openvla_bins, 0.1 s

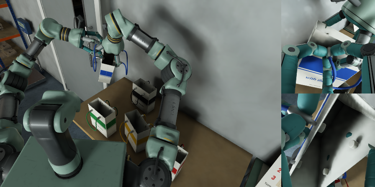R -142 -174 859, -25 34 91, 97 13 21, 69, tips 0 -44 146, 31 28 146, -32 26 145. L -176 -227 837, 95 23 22, 19 16 -97, 7, tips 0 13 132, 8 -6 132, -8 -7 132. Base. Camera 1801, 6 -73 -68

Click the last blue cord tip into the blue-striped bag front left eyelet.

128 128 128 128 128 128 97 128 128 128 128 128 128 128 128 128 127 128 128 128 128 128 15 128 128 128 128 128 128 128 128 128 128 128 128
